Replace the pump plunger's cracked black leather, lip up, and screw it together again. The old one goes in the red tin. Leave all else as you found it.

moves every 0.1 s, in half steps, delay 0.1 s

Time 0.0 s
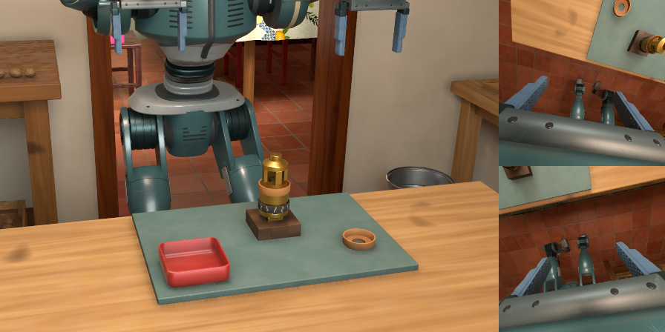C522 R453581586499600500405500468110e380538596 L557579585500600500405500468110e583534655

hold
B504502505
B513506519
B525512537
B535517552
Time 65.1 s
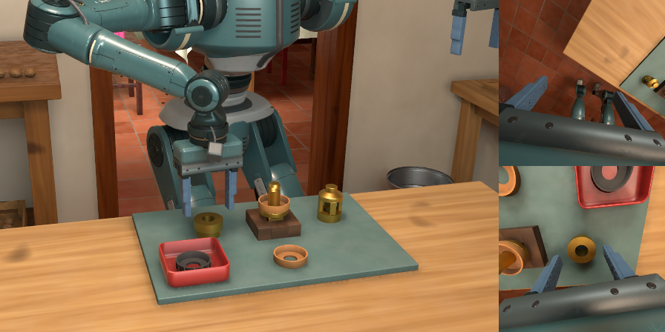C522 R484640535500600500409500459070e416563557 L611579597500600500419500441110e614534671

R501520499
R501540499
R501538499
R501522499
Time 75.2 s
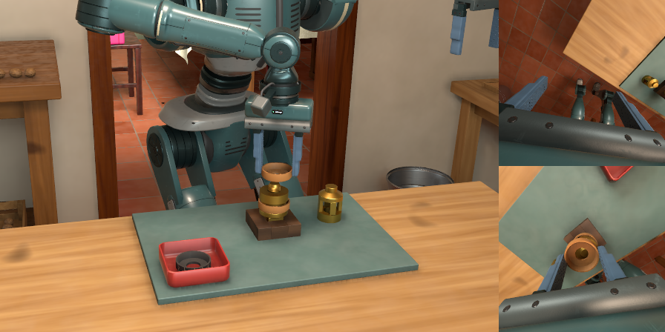C522 R514623539500600499401500517053e440553549 L611579597499600500419499441110e614534671

R500506506503500500500
hold
hold
R500504500
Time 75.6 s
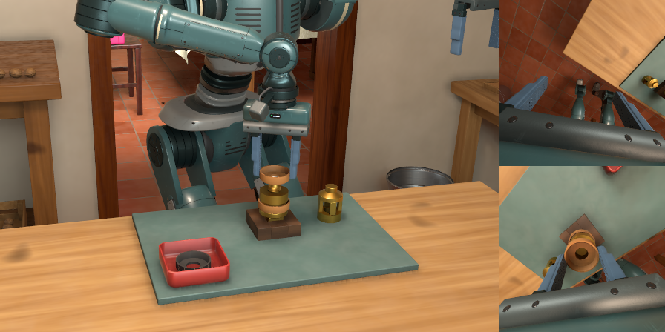C522 R513625541500600500401500517053e440554549 L611579597500600500419500441110e614534671

R500508500
R500512500
R500512500
R500518500
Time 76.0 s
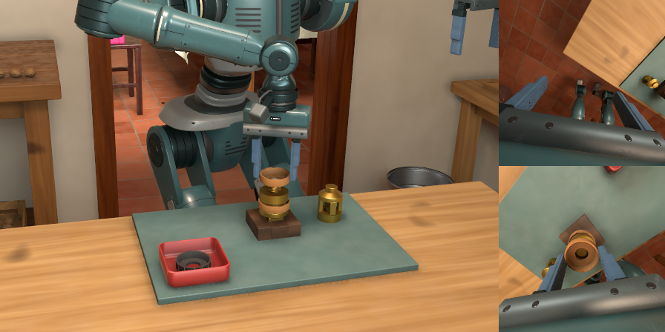C522 R513626541500600500401500517053e440555549 L611579597500600500419500441110e614534671

R500522500
R500518500
R501510499
hold
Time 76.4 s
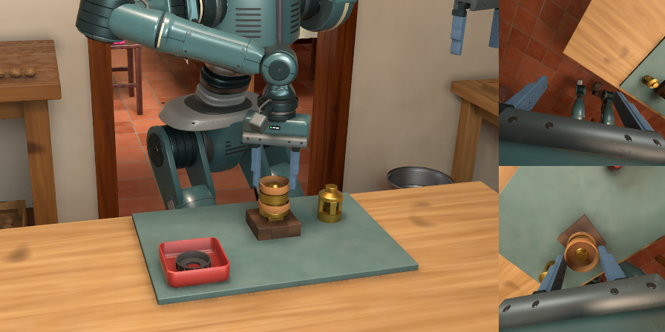C522 R513630542500600500401500517053e441556548 L611579597500600500419500441110e614534671

hold
hold
R500502500500500500516
hold
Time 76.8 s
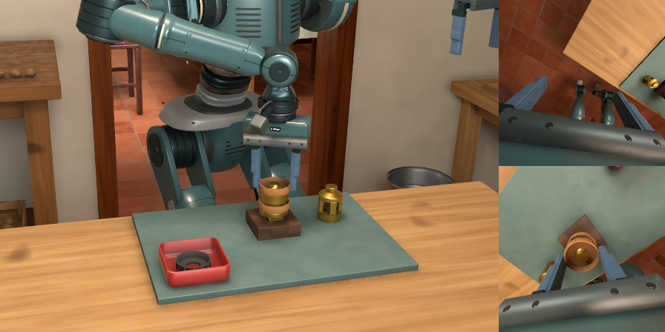C522 R513631541500600500401500517055e441556548 L611579597500600500419500441110e614534671

hold
hold
R501490501500494500500
R503474503500480500500
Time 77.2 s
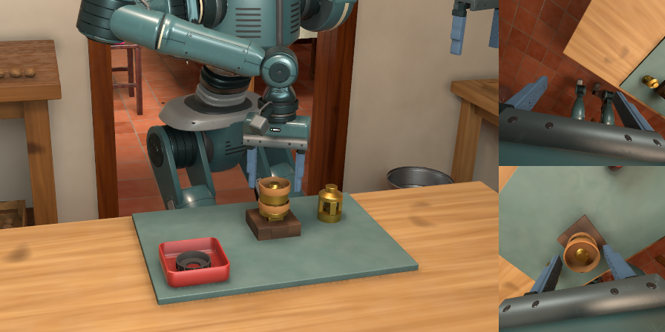C522 R513631542500600500401500516070e441557548 L611579597500600500419500441110e614534671

R519466509500470500500
R546472521500468500500
R568486530499468501500
R582500537500468500500e581488497
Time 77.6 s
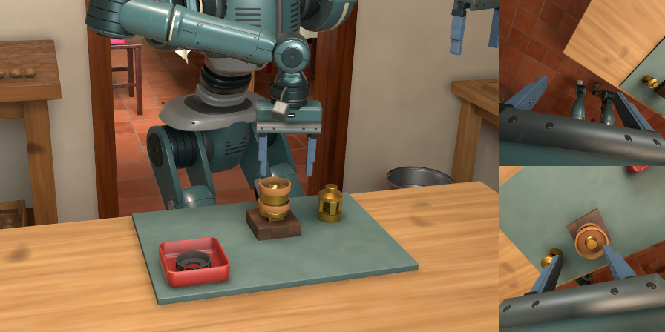C522 R520625545500600500400500495070e445554548 L611579597500600500419500441110e614534671

R582510537500468500492e584496500
R573518534499468499500
R557524527499468499500
R536526516500468500500
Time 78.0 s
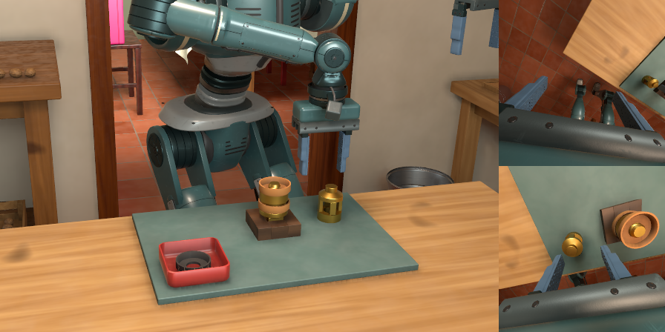C522 R536628552500600500404500471062e462554548 L611579597500600500419500441110e614534671

R518520508500474500500
hold
hold
hold
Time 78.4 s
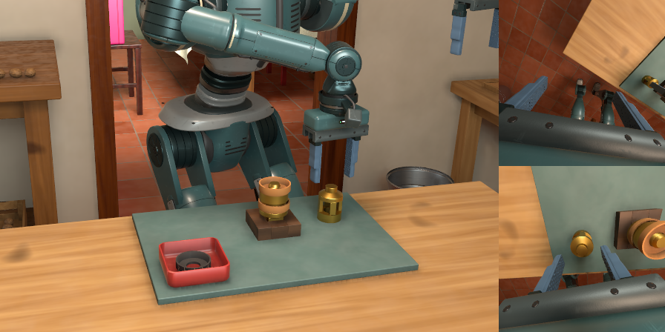C522 R540631554500600500410500457062e468557548 L611579597500600500419500441110e614534671

hold
R500516500
R499534499
R499554499
R501562499
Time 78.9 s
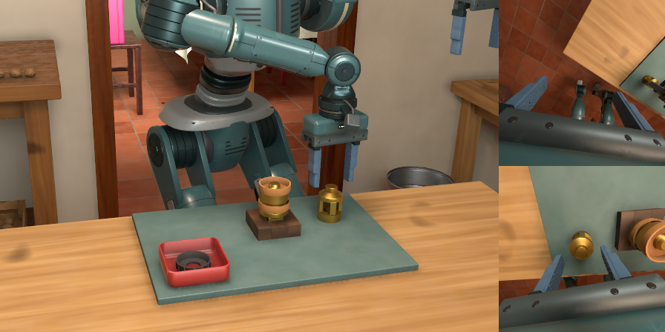C522 R540634554500600500409500458062e468559548 L611579597500600500419500441110e614534671

R500560500
R500546500
R500530500
R500518500
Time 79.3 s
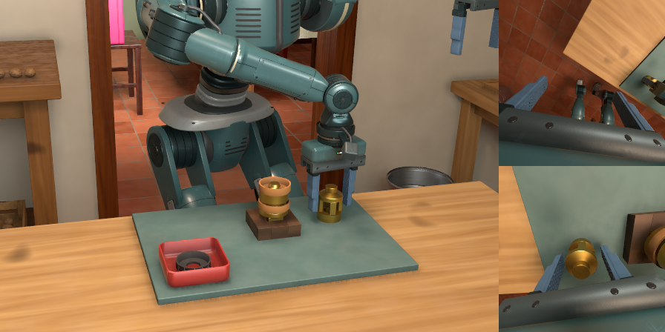C522 R540646554500600500409500458062e470565548 L611579597500600500419500441110e614534671

hold
R500504500
R500500500500500500468
R500500500
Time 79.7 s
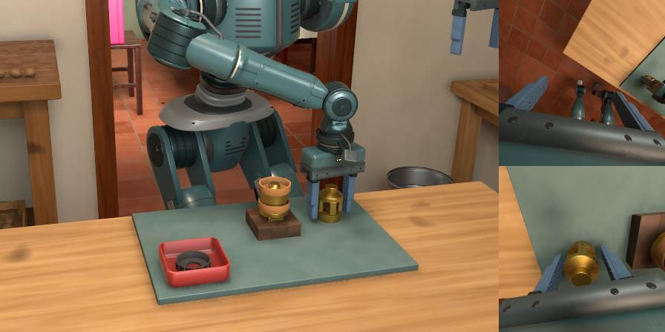C522 R540649554500600500409500458062e470566548 L611579597500600500419500441110e614534671

hold
hold
hold
hold
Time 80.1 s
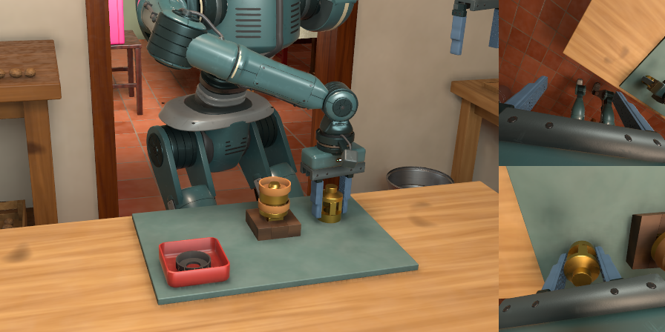C522 R540649554500600500409500458045e470566548 L611579597500600500419500441110e614534671

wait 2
R500480500500488500500
R499458499500476500500e494472500
R494432497500472500500
R485416495500472500500
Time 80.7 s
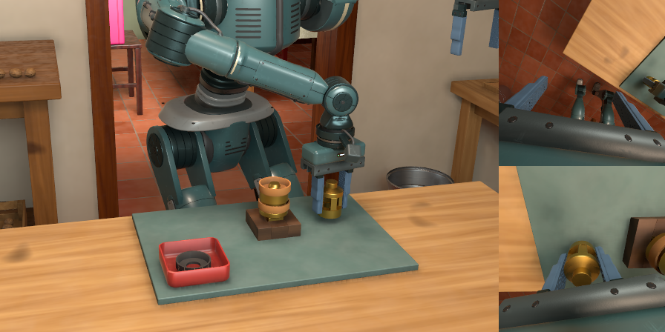C522 R540645553500600500414500450045e470564548 L611579597500600500419500441110e614535671

R471410489500472500500
R456416481500472500500
R436432471500474500500
R423450465500474500500
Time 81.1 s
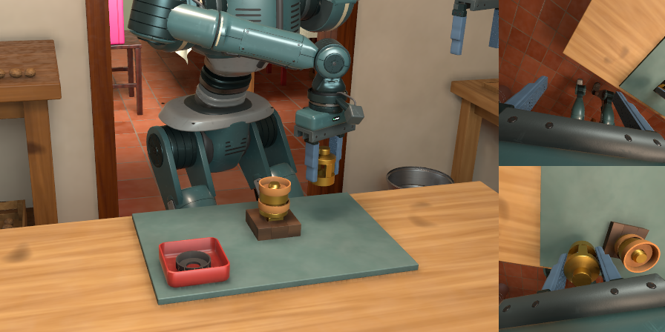C522 R534627551500600500426500433045e460555547 L611579597499600500419499441110e614535671

R421476463500472500500e420494504
R428496465500472500500e430502506
R448512475499472501500e452506506
R470520487500474503500
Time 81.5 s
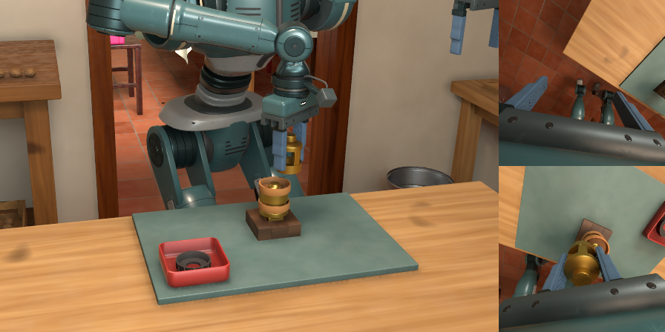C522 R517621543501600500442500419045e443554548 L611578597500600500419500441110e614534671

R488512495500484500500
hold
R500498500500500500500
hold
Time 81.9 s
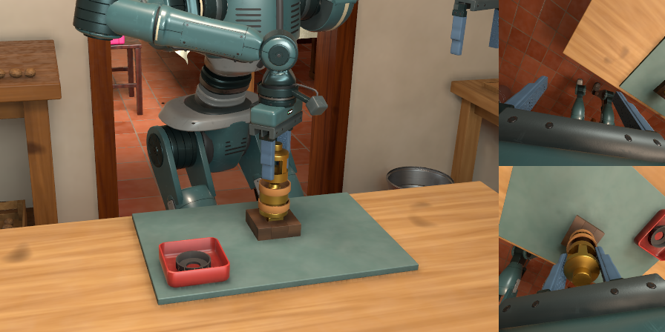C522 R513624541501600500452500412045e439555549 L611579597500600500419500441110e614535671

hold
R500500500
R500502500
R500508500
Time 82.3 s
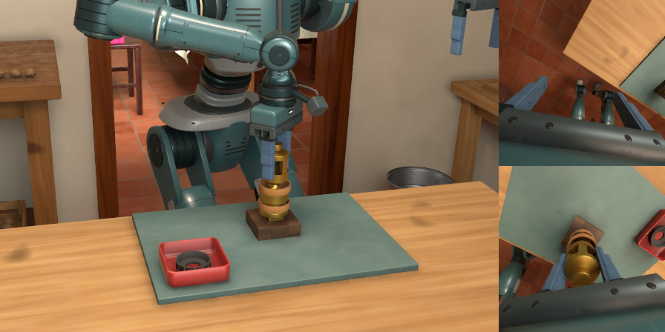C522 R513624541500600500452500412045e440555549 L611579597500600500419500441110e614535671

R500514500
R500510500
R500504500500508500500
R500502500500544500500
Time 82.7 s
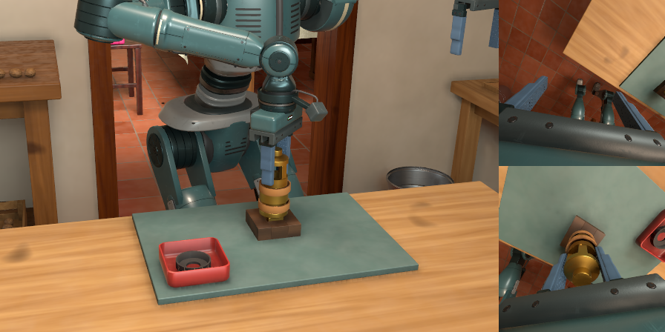C522 R513626541500600500452500412045e440556548 L611579597500600500419500441110e614534671

R500502500500584500500
R500502500500602500500e503496500
R500502500500606500500
R500502500501606499500
